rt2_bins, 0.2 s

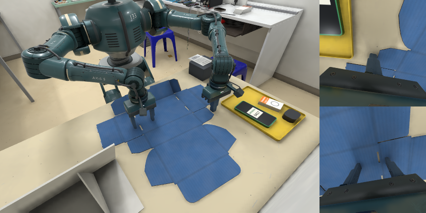R 494 -95 15, 0 0 -100, 0 -100 0, 70. L 582 197 12, 0 1 -100, -1 -100 -1, 0. Base. Camera 942 -225 518, -67 31 -68, 47 88 -7

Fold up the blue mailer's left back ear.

0 128 128 128 128 128 128 93 128 124 129 128 128 128 252 128 128 128
